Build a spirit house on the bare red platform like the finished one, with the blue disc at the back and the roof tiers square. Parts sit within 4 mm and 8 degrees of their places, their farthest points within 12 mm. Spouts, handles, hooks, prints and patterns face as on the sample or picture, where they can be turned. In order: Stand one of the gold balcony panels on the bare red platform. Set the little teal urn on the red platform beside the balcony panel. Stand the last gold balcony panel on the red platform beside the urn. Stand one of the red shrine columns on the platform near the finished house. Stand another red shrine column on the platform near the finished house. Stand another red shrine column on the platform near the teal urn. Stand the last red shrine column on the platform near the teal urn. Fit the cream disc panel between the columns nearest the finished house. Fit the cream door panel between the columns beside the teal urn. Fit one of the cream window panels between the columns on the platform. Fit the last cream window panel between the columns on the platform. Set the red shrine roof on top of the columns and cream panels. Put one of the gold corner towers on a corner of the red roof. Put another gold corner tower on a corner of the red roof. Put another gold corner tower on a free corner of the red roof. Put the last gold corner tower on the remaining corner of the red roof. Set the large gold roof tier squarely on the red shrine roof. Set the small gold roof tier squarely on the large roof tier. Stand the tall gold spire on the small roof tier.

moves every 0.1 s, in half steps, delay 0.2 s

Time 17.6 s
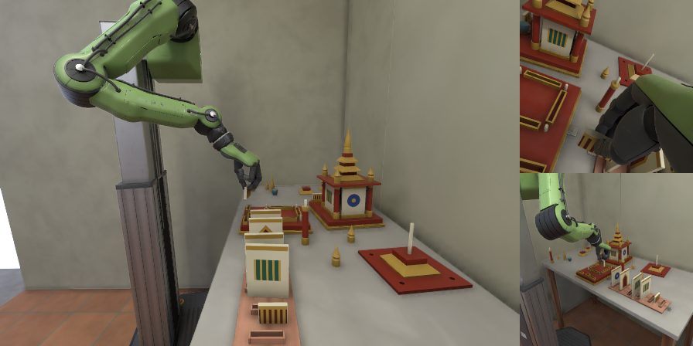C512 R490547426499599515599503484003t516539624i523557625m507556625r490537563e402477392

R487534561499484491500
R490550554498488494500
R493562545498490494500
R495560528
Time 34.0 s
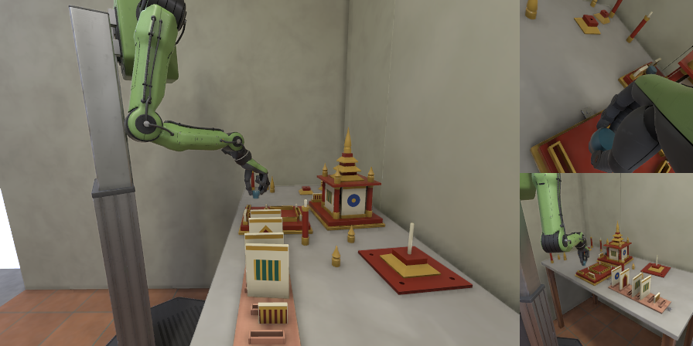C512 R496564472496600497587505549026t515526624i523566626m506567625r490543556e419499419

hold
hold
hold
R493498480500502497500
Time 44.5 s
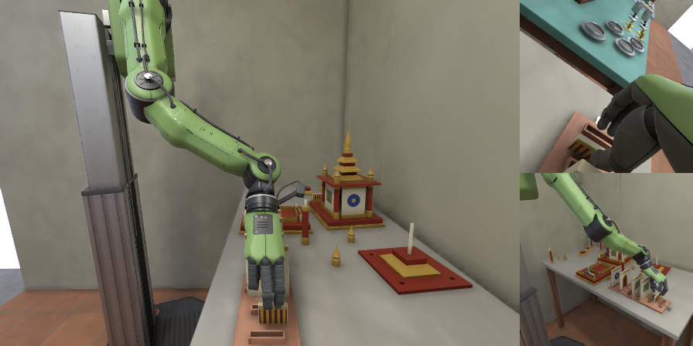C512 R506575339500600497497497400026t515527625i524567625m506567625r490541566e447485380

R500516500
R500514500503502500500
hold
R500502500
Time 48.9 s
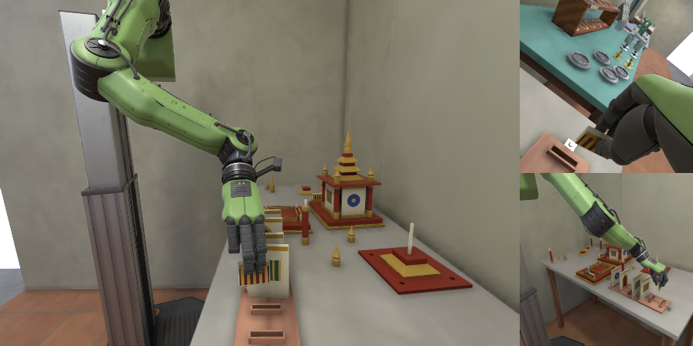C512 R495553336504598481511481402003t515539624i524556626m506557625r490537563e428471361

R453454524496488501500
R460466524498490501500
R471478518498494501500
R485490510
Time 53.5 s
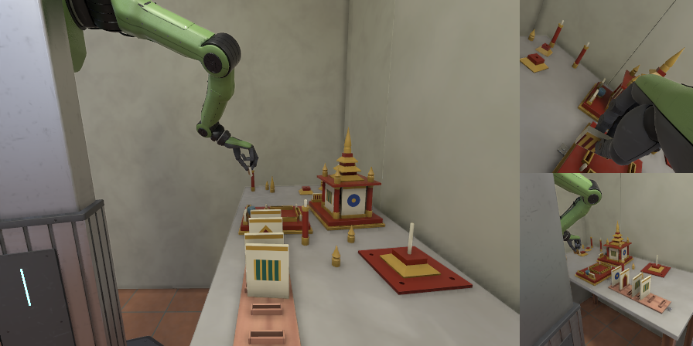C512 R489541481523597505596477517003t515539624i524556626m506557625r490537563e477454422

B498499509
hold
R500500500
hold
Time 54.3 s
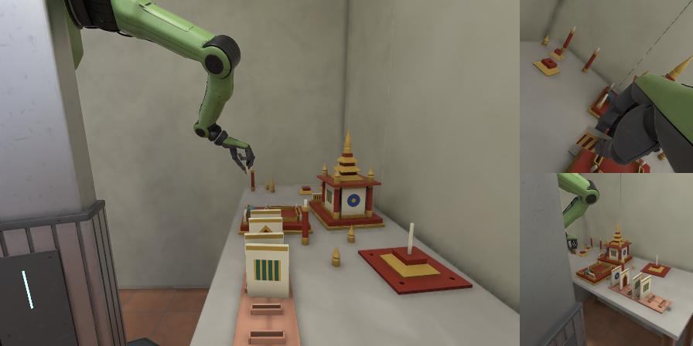C512 R486541485523597506595477521003t515539624i524556626m506557625r490537563e476454424

R501536474497508507500
R503554463497514510500
R506568457497518510500
R508574460497524510500
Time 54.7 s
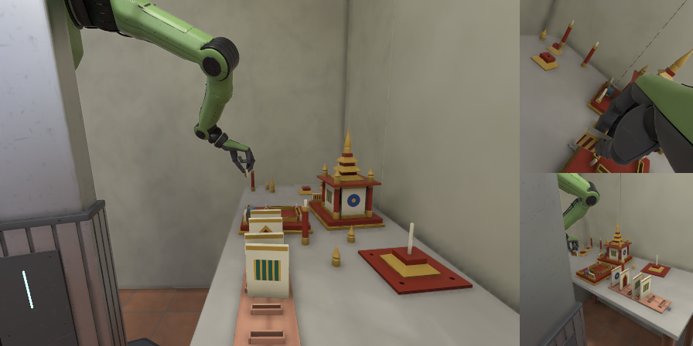C512 R486546481520598504596480517003t515539624i524556626m506557625r490537563e473459420

R507572473500526507500
R502558486499522506500
R501542494500516503500
R502532499500512503500
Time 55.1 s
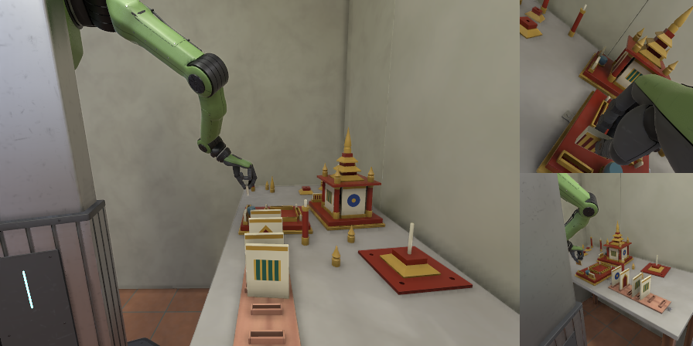C512 R488562473514599500599486500003t515539624i524556626m506557625r490537563e464471417

R500526500498508501500
R500514500498504501500
hold
hold
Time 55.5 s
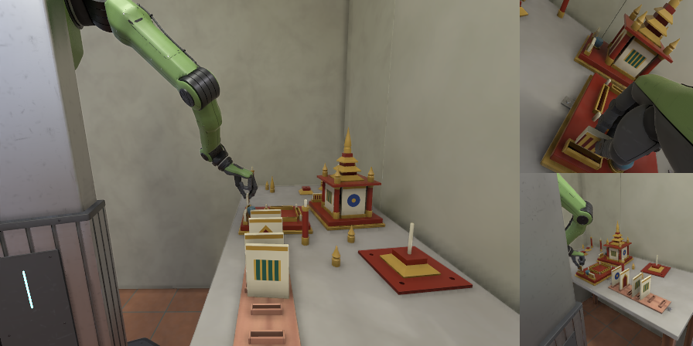C512 R488569473512599498599488492003t515539624i524556626m506557625r490537563e460476419

hold
hold
R503504500498498501500
R503510500498496501500
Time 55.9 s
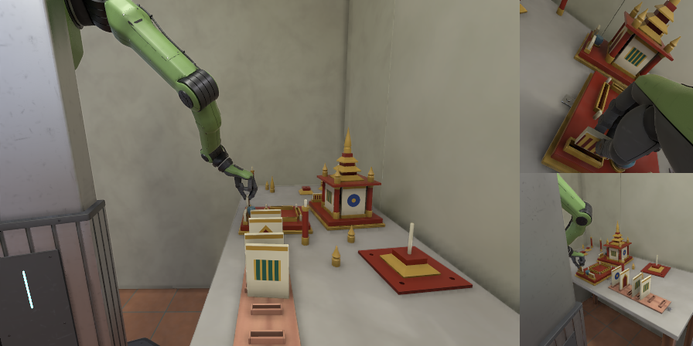C512 R488569473512599498599488492003t514539624i524556626m506557625r490537563e460476419

R501512502500496503500
R501510502
R500506503500500500500
R500502503
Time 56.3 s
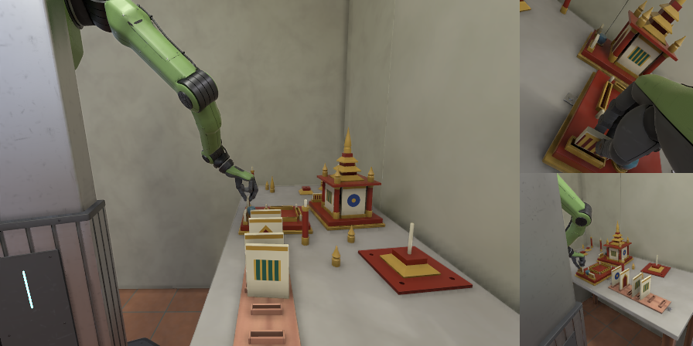C512 R488571473510599498599490494003t514539624i524556626m506557625r490537563e459477420

R501502504
R499500506
R499500506500500500500
R500502503
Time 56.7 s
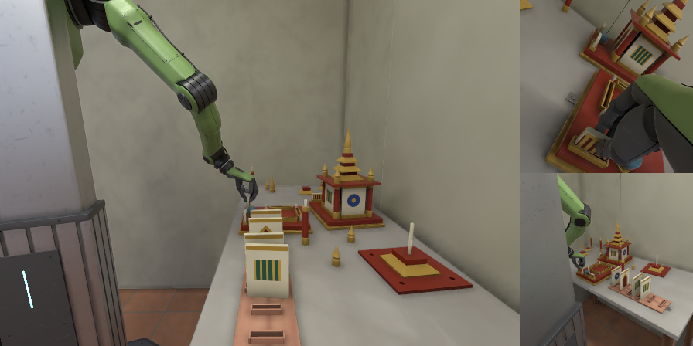C512 R488572474510599497599490494003t514539624i524556626m506557625r490537563e459478421

R500504500
R500504500500502500500
R500506500
R502506499
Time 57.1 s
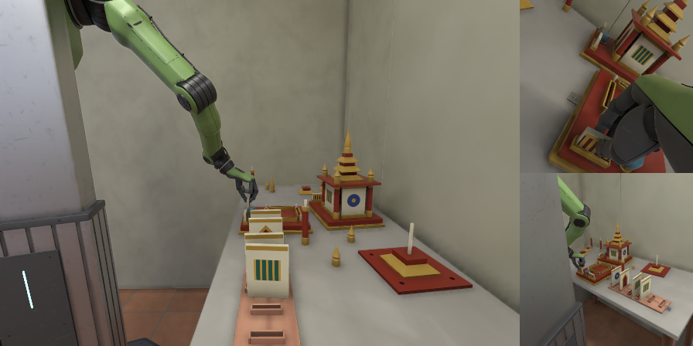C512 R488572474510599497599490494003t514539624i524556626m506557625r490537563e458478421

hold
hold
hold
R500504497507500503500
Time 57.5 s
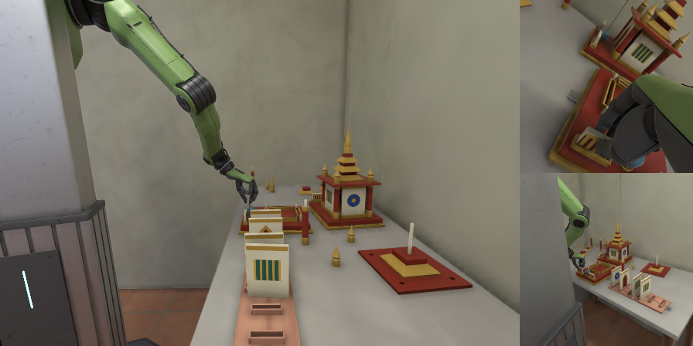C512 R488573474509600497599490493003t514539624i524556626m506557625r490537563e458479421

R502506496511502505500
R502510496510502503500
R502512499505502504500
R500510500
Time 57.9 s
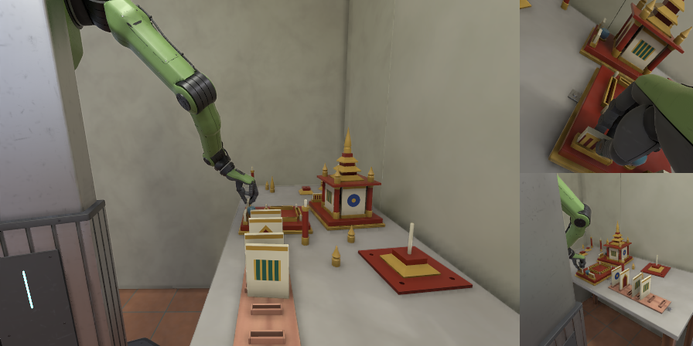C512 R488574473507600503599493492003t514539624i524556626m506558625r490537563e458478420

R500506500501500502500
hold
hold
R500502500t501510496i499494498m500495498r500499501
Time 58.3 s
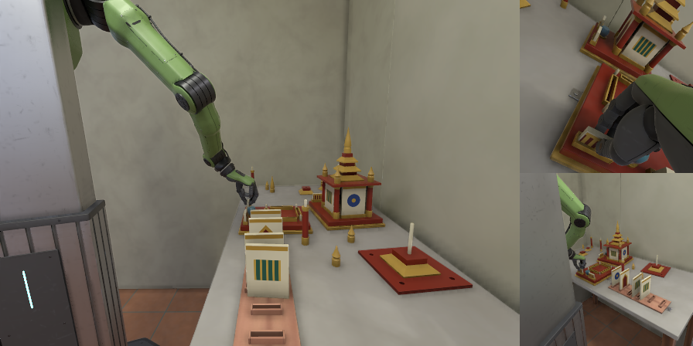C512 R488575473507600504599494491003t514540624i524556626m506558625r490537563e458478419

R500500500500500500500t500501500i500500501m500500501r500500499
R500500500t500499500i500502500m500501500r500501500
Rt500498500i500503500m500503500r500501500
Rt500497500i500504499m500504499
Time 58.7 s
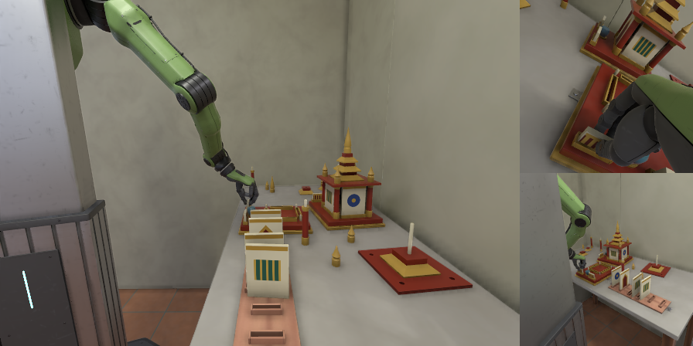C512 R488574473507600504599494491006t514538624i524558627m506559626r490537562e459478419

R500498500t501491500i500509499m500508500r500500501
R500484500499496498500t501490500m500507500r500501502
R498468504500490497500m500504500r500502502
R484460519499482498500r500502502
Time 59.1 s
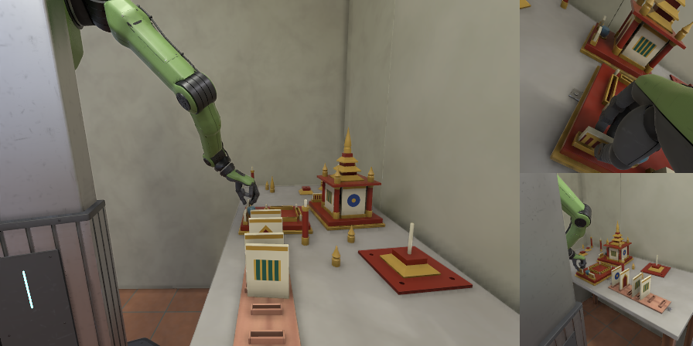C512 R488573474507600504599493492020t514531624i524565625m506566625r490538564e459477419

R469458539496474501500
R454460560494470502500i499500500r500501501
R445462571491468501500
R440462575491468501500
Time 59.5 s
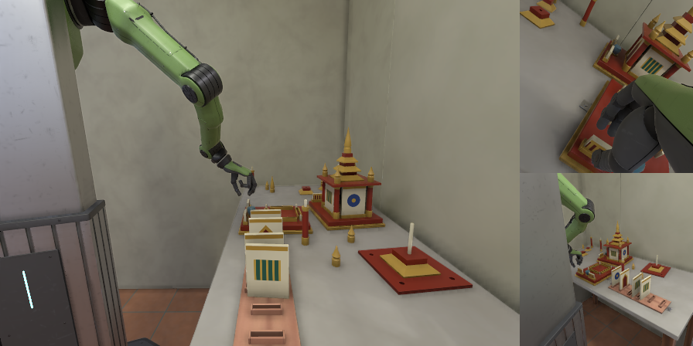C512 R482564481507600503599493510025t515527624i524567625m506567625r490540566e463473419

R442462574493470500500
R442460571493470500500
R443458568493470500500
R450462561494474499500
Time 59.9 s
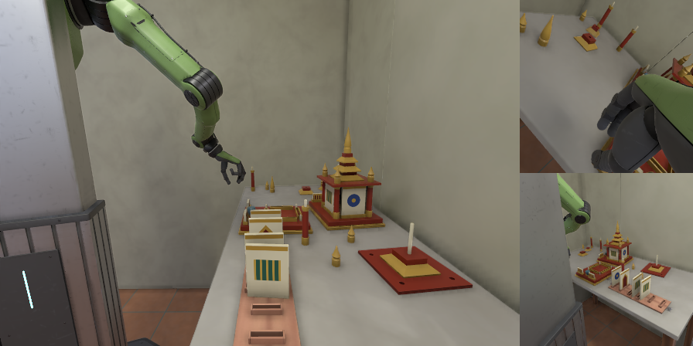C512 R469556497506600497594495534026t515527624i523567625m506567625r490540566e462476426

R460466551494480499500
R470474537496484498500
R479480525497488500500
R491490511
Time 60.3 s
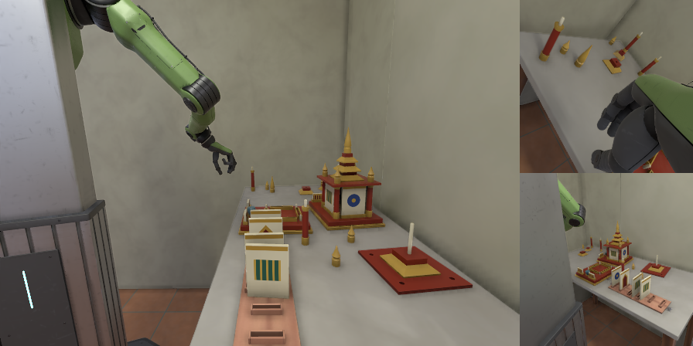C512 R460548509508600494587496549026t515527624i523567625m506567625r490540566e459478431

hold
R500500500
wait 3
R499500498
R497502500
hold
R500500500
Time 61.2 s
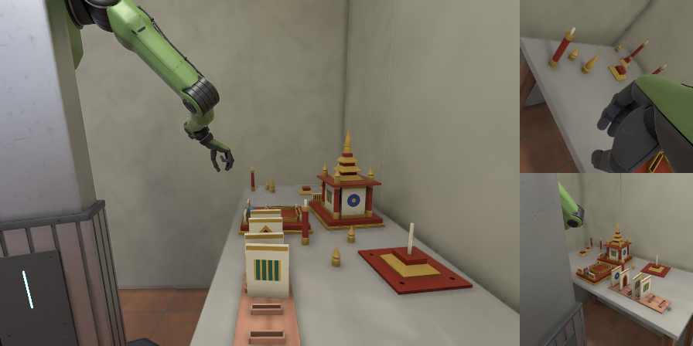C512 R459547510508599494586496551026t515527624i523567625m506567625r490540566e458479432

hold
hold
B500500496
B499500486
B498500471
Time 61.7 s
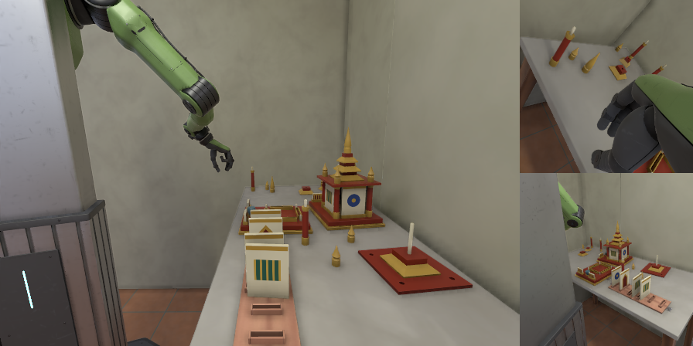C512 R459547510508599494586496551026t515527624i523567625m506567625r490540566e458479432

B497500456
R502500496 B496500445
R502500496 B496500436
B495500430
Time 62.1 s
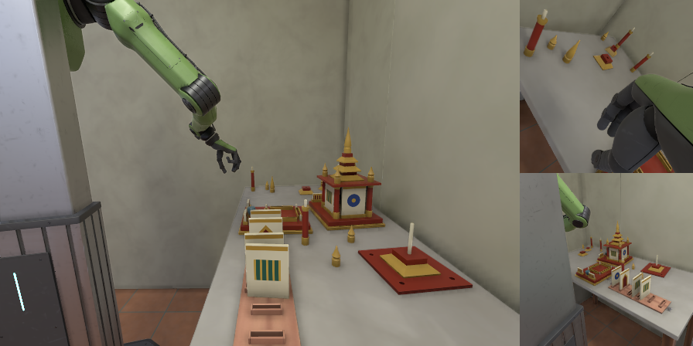C512 R472547496507599493591496540026t515527624i523567625m506567625r490540566e462479419

B495500429
B495500430
B496500434
B496500443
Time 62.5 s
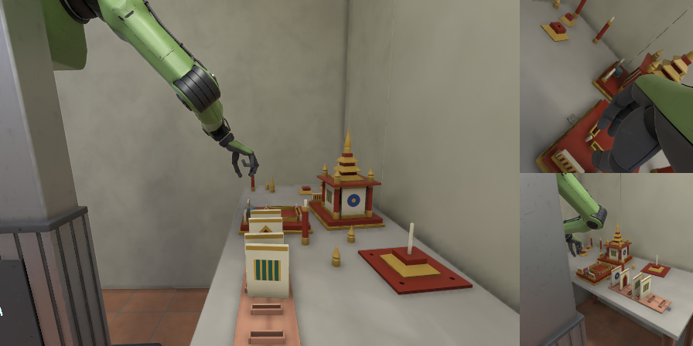C512 R491547469506599492598496520026t515527624i523567625m506567625r490540566e464479396

B496500454
B497500467
B499500481
R500498503 B500500492
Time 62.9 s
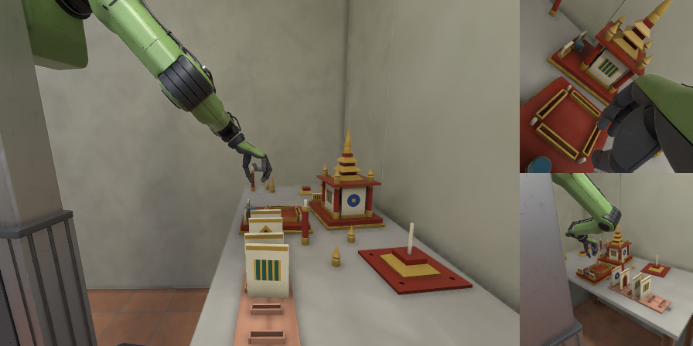C512 R500547448504600491600496505026t515527624i523567625m506567625r490540566e463479380

R499500506 B501500489
B503500475
R500500497 B506500459
B507500447
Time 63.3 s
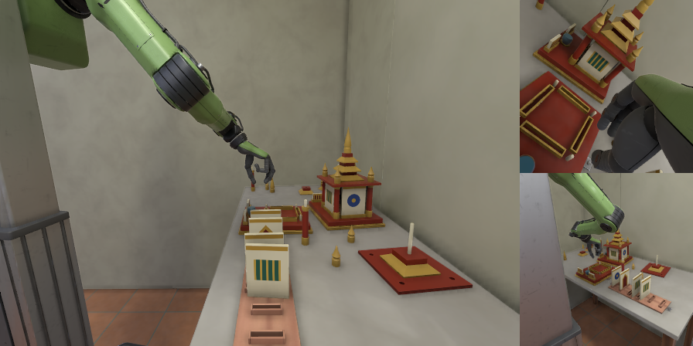C512 R503547441504599490600496499026t515527624i523567625m506567625r490540566e462479376

B508500438
R502500499 B509499432
B510499429
B509499430
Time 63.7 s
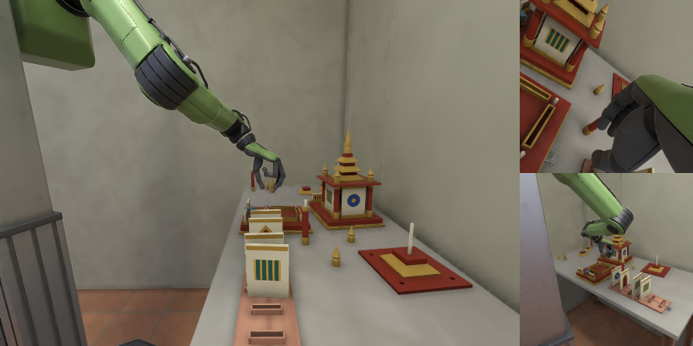C512 R510547420502599490598496482026t515527624i523567625m506567625r490540566e458479362

B509499434
B508500440
B507500449
B505500461
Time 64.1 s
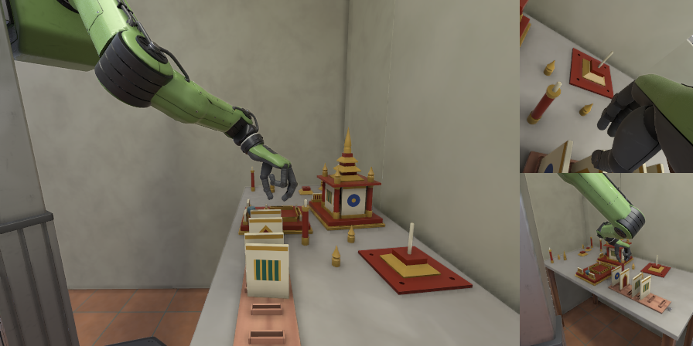C512 R513547394500599490593496463026t515527624i523567625m506567625r490540566e451479347

R498498501 B503500474
R500498503 B501500489
R500498503
hold
